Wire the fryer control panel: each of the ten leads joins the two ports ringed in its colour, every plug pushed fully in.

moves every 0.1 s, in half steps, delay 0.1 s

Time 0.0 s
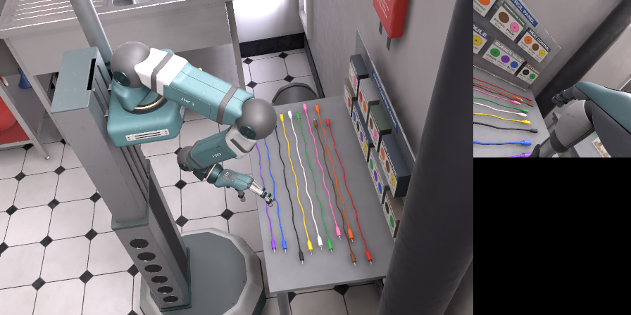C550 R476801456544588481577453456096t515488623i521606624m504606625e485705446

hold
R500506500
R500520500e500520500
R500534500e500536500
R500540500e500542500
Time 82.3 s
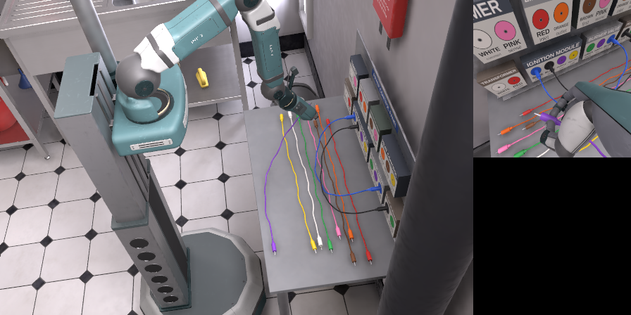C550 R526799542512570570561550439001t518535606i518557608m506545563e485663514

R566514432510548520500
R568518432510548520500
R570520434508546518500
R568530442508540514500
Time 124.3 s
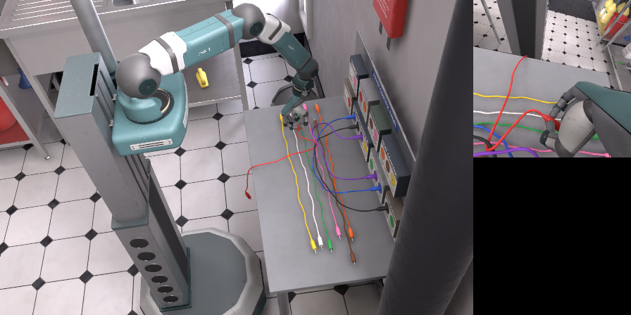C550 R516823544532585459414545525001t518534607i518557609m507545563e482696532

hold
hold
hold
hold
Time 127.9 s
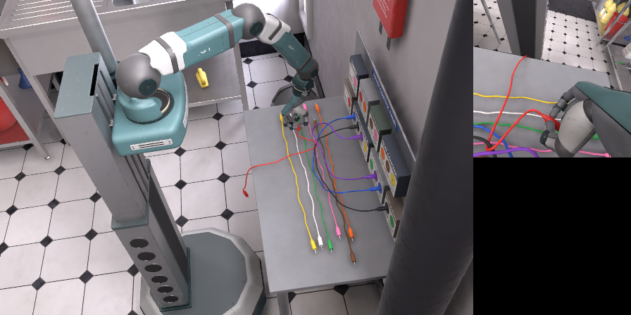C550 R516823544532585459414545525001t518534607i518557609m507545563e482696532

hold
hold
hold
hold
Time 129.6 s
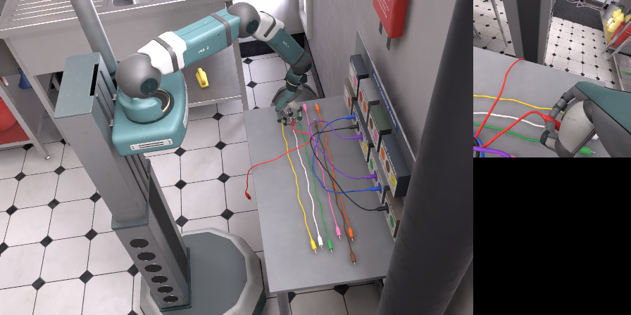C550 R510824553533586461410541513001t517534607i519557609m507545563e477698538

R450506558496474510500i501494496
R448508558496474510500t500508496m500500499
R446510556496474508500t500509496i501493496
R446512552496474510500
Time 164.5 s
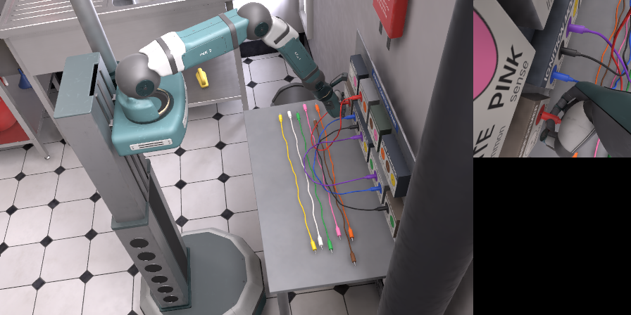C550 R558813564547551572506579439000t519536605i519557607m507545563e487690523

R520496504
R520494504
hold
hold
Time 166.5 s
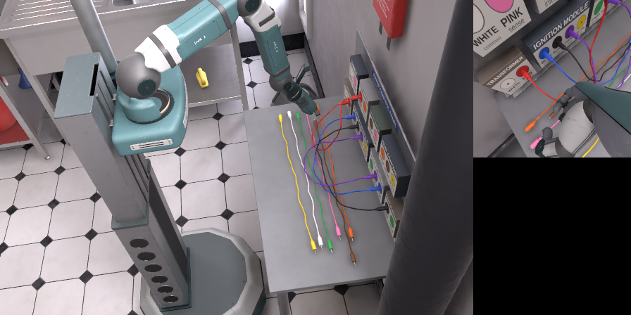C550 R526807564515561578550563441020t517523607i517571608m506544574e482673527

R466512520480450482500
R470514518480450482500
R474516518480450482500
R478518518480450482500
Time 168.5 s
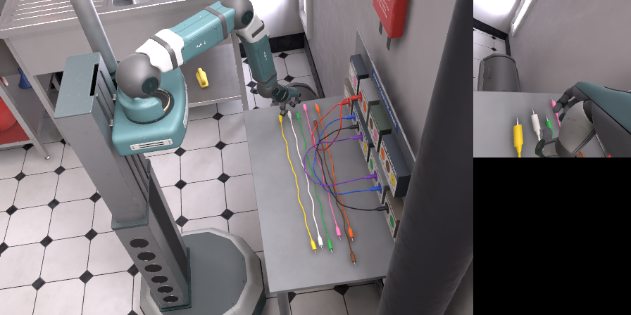C550 R510832578508599494564499577020t517523607i517571608m506544574e474694542

R496508506494484492500
hold
R500500500500500500500
hold
R500502500
R500516500
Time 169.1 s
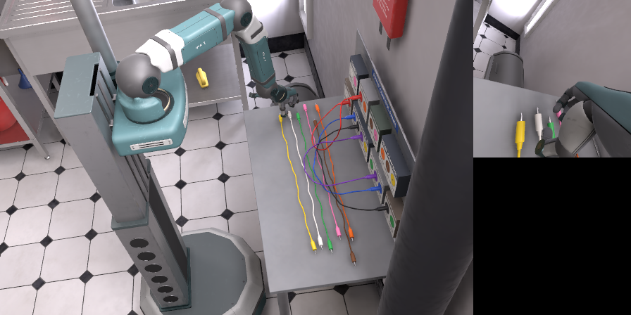C550 R510833578513599491558500581020t517523607i517571608m506544574e474695542

R498530500
R500530500
R500526500
R500522500
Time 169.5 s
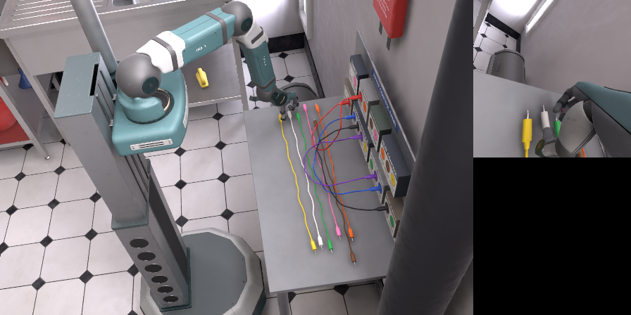C550 R510838578512599491558500581020t517523607i517571608m506544574e473700542

R498516500
R498508500
hold
R500502500t500505500i500495500
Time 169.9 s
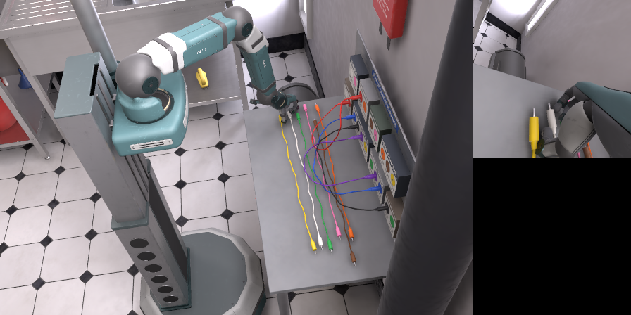C550 R510841578512599491558500581020t517523607i517571607m506544574e473703542

hold
hold
Rt500502500i500496501
Ri500496501
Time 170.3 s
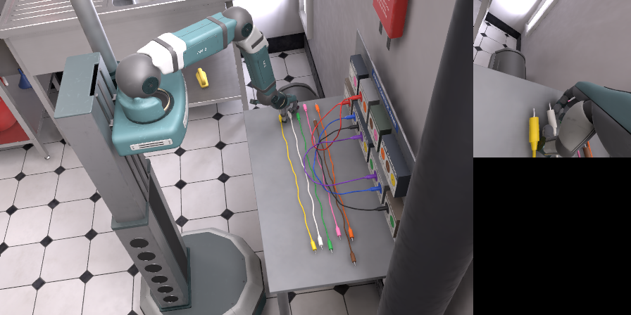C550 R510841579512599492558500581013t517527607i517567607m506544574e473704542

Rt500502500i500495501
R500502498t501503500i501495500
Rt501504500i501495500
Ri500495500
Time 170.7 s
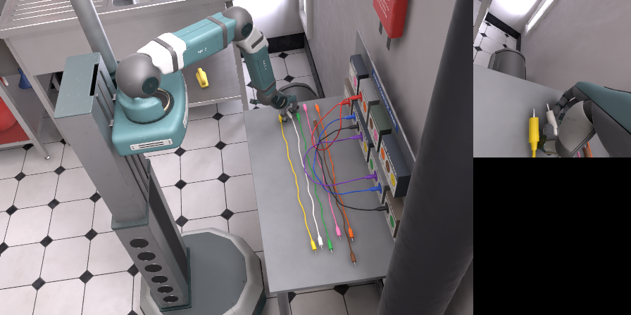C550 R510841579513599492558500581008t518530607i518561608m506544574e473704542

Rt500500499i500499500
Rt500502498i501498499m500500498
Rt500505497i501495497m500500497
Rt500506497m500500497
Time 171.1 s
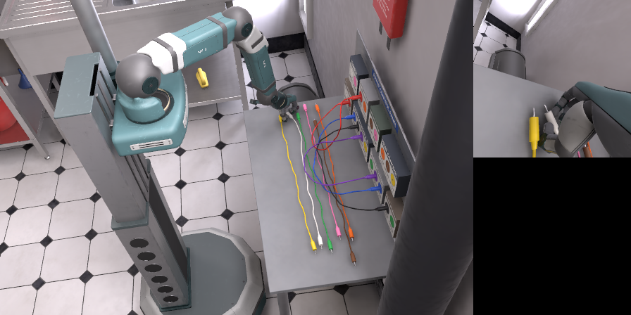C550 R510841578512599492558500581006t518531606i519559607m506544574e473704542

Rt501507498i501493498m500500497
Rm500500497
Rt501506498m500500497
Rt501507497i501493497m500500497
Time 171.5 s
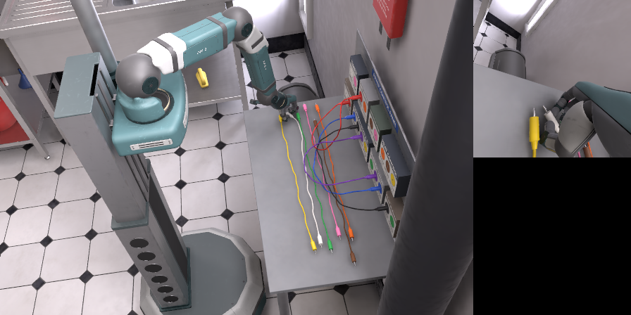C550 R510841578512599491558500581002t518533606i519557607m506544570e473704542

R500500498m500500497
R502494486502506502500m500500497
R504486476506514504500
R504482472510520506500m500500497
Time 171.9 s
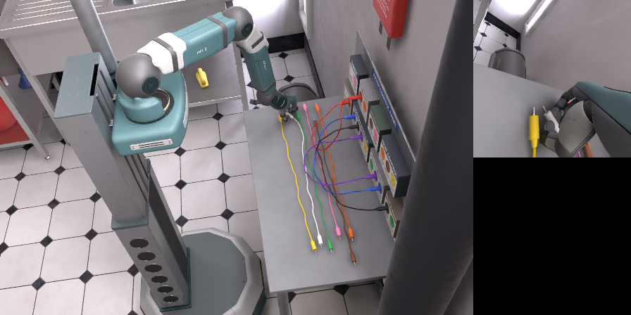C550 R510841577512599492560500580002t518534606i519557607m506544566e474703542

R504482472512522506500
R502488476516528510500
R502496482520534514500m500501499
R502500486524538514500
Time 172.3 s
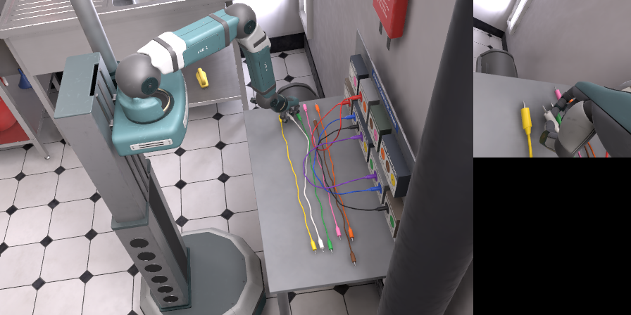C550 R510838572505600500573496568001t518534606i519557607m506544563e476699539

R502502486526538514500
R502502486526538514500
R500502486526538514500
R500502486528538514500
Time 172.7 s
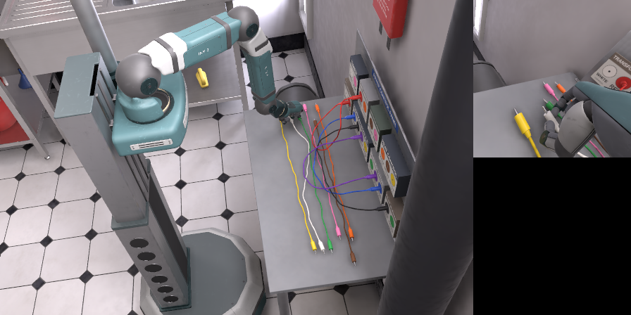C550 R510838570497598518590494544002t518534606i519557607m506545562e478701537

R502502486526536514500
R502506488520528510500
R500512492516520508500
R500518494510514504500
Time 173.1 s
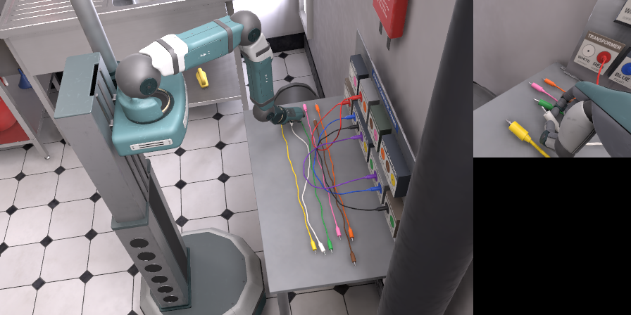C550 R510838568495593538598498519002t518534606i519557607m506545562e479704535

R502520494506508502500t501505498i501494497
R500514496t500501499i500498499
Rt500499500i500501500
Rt500496501i500504500
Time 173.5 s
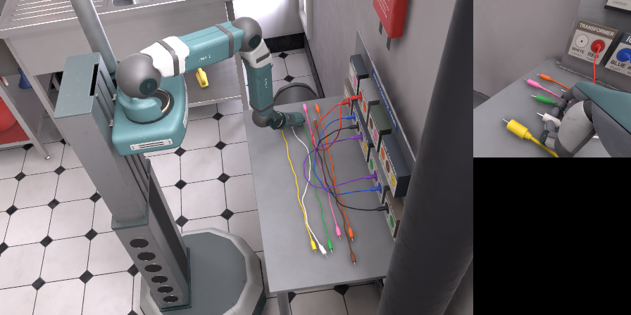C550 R510841567495590543599499512002t518534605i519557607m506545562e479708534

Rt499494501i499505500
Rt499496500
Rt499497500i500502500
hold
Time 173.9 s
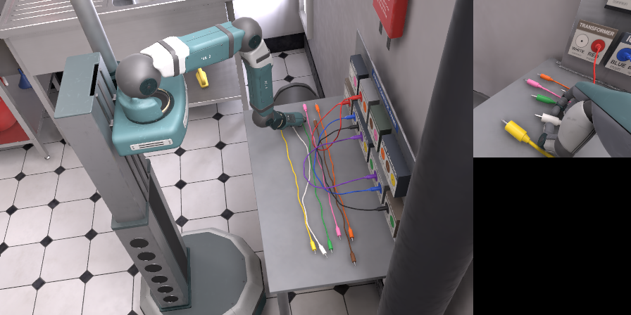C550 R510841567495590543599500512009t518530606i518562607m506545562e479708534

hold
R500500494500502500500
R502500490t500503501i500496500m500499512
R502500492t500504501i500496501
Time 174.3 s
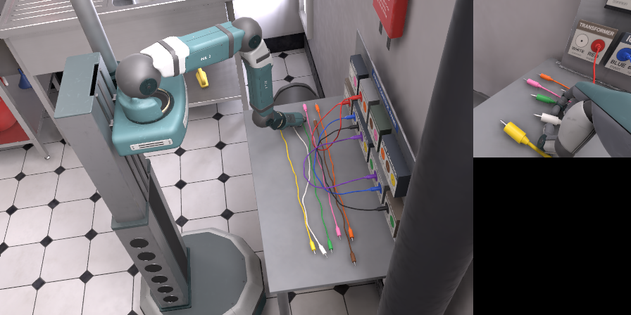C550 R510842567495590543599500511010t518529605i518562607m506545562e479708534

Ri500496501
Rt499504500i500495500
Rt500502500i500499500
Rt500501499i501498498m500500499
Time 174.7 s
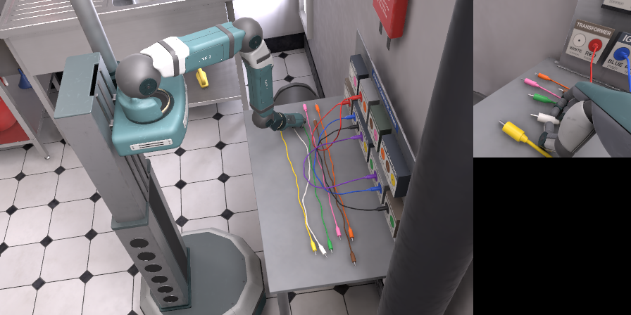C550 R510841566496590543599499511003t518533607i518558608m506544574e480708533

Rt500504497i501495496m500500497
Rt500505497i501494496
Rt500502499i500497499m500500497
Rt499501500i500498500m500500497
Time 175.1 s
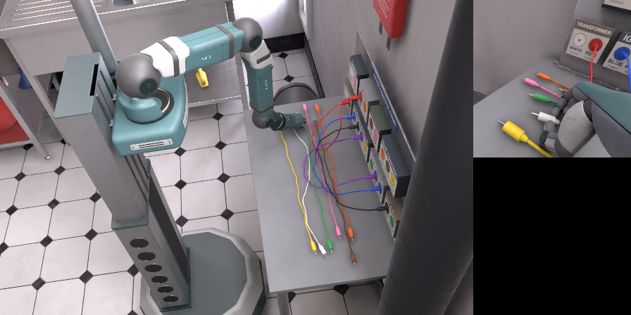C550 R510842566496590543599500511002t518534606i519557607m506544572e480708533

Rm500500497
Rt500501499m500500497
Rm500500497
R500496500
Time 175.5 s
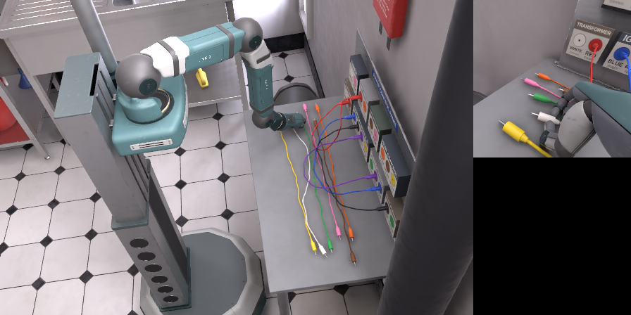C550 R510841566496590543599499511002t518534606i518558608m506544568e480708533

R502470494502504502500m500501498
R504438488504508506500t500502499i501495498m500501498
R512418484508520514500
R518412482512532524500t500503499
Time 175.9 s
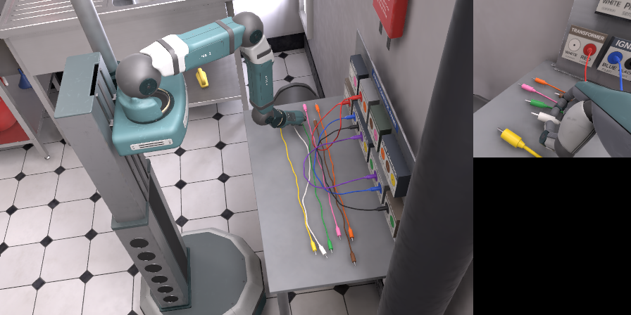C550 R511835565496590544600501508002t518534606i518557608m506545565e481701533

R522414482516540528500t500504498i501495498m500500499
R524420484518544530500t500505498i501494497
R524422486516544530500t500506497i501493497m500500499
R526422486516544528500t500505497i501494497
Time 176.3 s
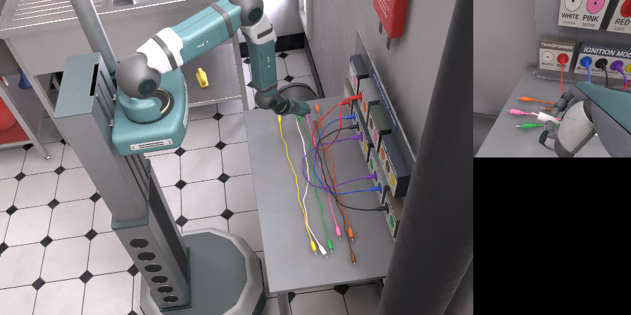C550 R515816561493582556596521481002t518534606i519557608m506545564e482681529

R528424486516546528500t500504498i501495498m500500499
R528424488514546528500t500505498i501495497
R530424490514546528500i501494496
R532426492512546526500t500506497i502493496
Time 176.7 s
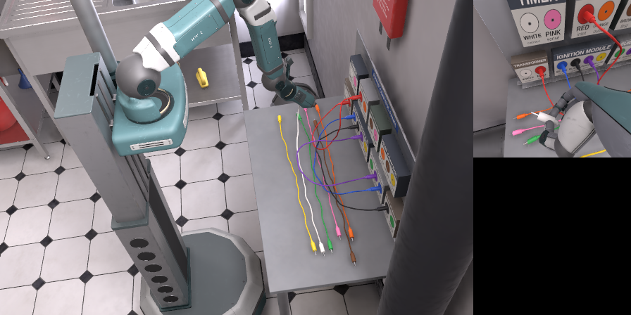C550 R521799559498574567577544454002t518534606i519557608m506545563e480663524

R536426494512548526500t500507496i502492496
R540428498512548526500
R548434506510548524500
R556444514508548524500i500493496
